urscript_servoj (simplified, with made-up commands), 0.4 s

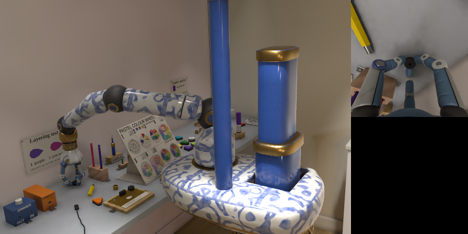R joints -28 75 -33 52 37 62 -5, 661 149 16, -1 0 -100, 100 6 -1, 21, tips 0 -18 147, 17 10 147, -16 10 146. Torso joints 467. Base. Camera -543 996 644, 59 -77 -26, -80 -59 -6
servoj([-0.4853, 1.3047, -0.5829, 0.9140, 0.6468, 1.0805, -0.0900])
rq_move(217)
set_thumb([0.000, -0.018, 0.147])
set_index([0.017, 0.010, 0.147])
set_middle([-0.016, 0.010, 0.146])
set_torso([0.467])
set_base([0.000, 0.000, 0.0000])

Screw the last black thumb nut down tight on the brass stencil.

servoj([-0.5613, 1.1097, -0.6102, 1.1195, 0.6166, 1.0899, -0.2779])
rq_move(243)
set_thumb([0.000, -0.010, 0.144])
set_index([0.007, 0.004, 0.142])
set_middle([-0.008, 0.005, 0.143])
